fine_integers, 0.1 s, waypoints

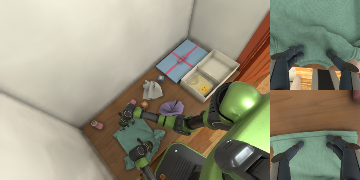R 553 -42 21, 0 -1 -100, -31 -95 1, 60, tips 0 -39 146, 12 39 146, -12 38 147. L 331 24 20, 0 2 -100, -25 -97 -2, 59, tips 0 39 146, 12 -38 147, -12 -38 147. Base. Camera 185 80 1257, 35 -29 -89, -83 -54 -15
55264,-4202,2128,30960,-4915,58,5979,0,-3876,14561,1152,3851,14625,-1152,3775,14689,33057,2356,2036,-30989,3985,25,5947,0,3872,14572,1151,-3795,14685,-1151,-3776,14674,0,0,0

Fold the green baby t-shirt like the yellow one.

55447,-4236,2056,30899,-4902,-83,6055,0,-3948,14577,1152,3909,14702,-1151,3783,14682,33044,2389,1990,-31057,4131,70,5990,0,3899,14575,1152,-3874,14673,-1151,-3787,14666,-18,-14,-1
